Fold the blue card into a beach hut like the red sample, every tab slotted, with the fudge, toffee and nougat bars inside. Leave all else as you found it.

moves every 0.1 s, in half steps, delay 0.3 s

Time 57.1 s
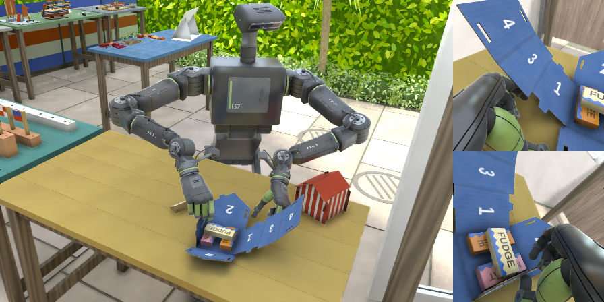C527 R491678484507599487547485413013t517527606i517567608m506543574r490540566l479539560e418625560 L537686495445576464456511589049t515497624i515410625m506457574r491460566l479461560e620633562

L479496509484532486500e500492498
L479496507484532488500e500492498
L479496507484532488500i500500501
L477494507486528488500
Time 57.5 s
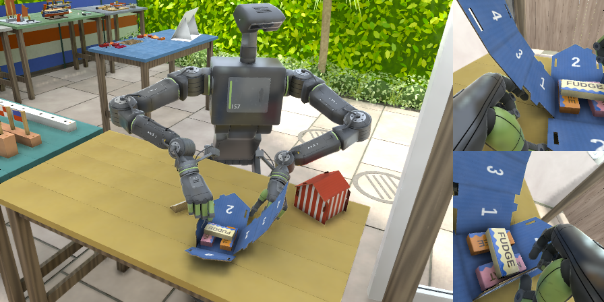C527 R491678484507599487547485413014t517527606i517567608m506543574r490540566l479539560e418625560 L532685497445577469480524595049t515497624i515410625m506457574r491460566l479461560e620630562

L479492505491524491500
L481484497501512504500
L484474488512498516500
Rm499500503 L483468480522488523500i501498499
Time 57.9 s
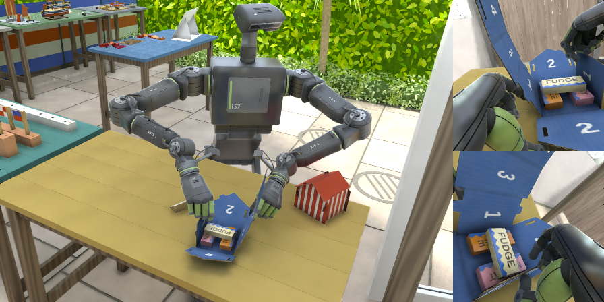C527 R491678484507599487547485413014t517527606i517567608m506543574r490540566l479539560e418625560 L528684498446579472503535594049t515497624i515409626m506457574r491460566l479461560e620628561

L483468480524486525500t500490500i501506500m500500499r499500499l500500499
L484470484522484525500t501480499i501516500m500500497r499500497l500500497e489486492
L486474490520480523500t501478499i501519500
Rt501501500m500500503 L488478498517476520500t501490500i501508500m500500497r500500497
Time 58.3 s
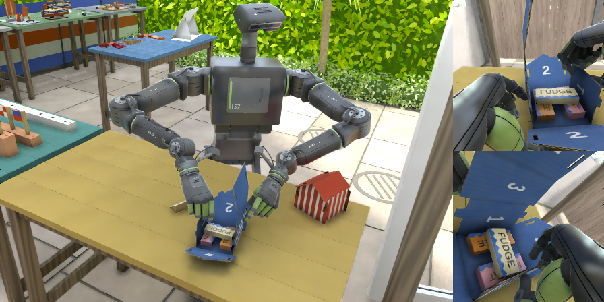C527 R491678484507599487547485413014t517527606i517567608m506543574r490540566l479539560e418625560 L524679495437575479498526597049t515497624i515409626m506457574r491460566l479461560e619626560

L489484506512474514500t501501498i500498500m500500497r500500497l501499498
L490492499507482509500t500508498i499491500m500500497l501499498
L492502487503492504500t500509498i499491500m500500497r500500497l501499498
Rm501500503 L496504484t500507499i500492500m500500497r500499497l500500498
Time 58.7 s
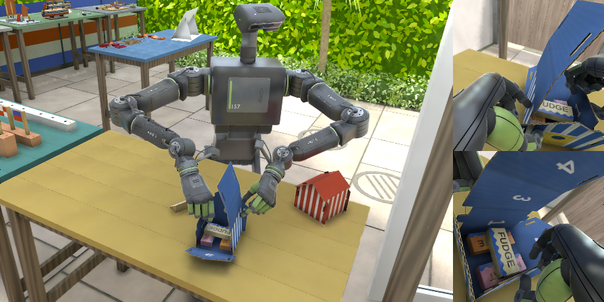C527 R491678484507599487547485413014t517527606i517567608m506543574r490540566l479539560e418625560 L521674493429567478480511597023t515479624i516425626m506457570r490460563l479461557e616625559

Lt500505500i500495500m500499498r500499499
Lt500503500i500496500m500500501l500500501
Lt501502500m500500503r500500502
Lt501502500i500498500r500500502l500501502
